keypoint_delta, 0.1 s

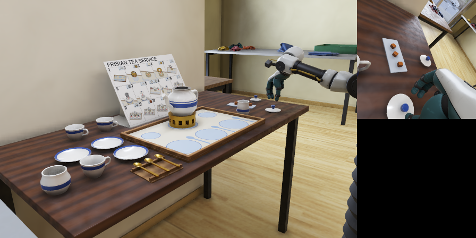R 443 324 1366, 0 100 -1, -21 1 98, 36, tips 15 21 125, 23 72 125, 6 73 125, -10 40 66, -21 39 60. Base. Camera 396, -1 30 96, 100 2 0

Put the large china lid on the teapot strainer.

R501529499500500496499500505t500500500i500501500m500500500r500500500l500500500 B500500500
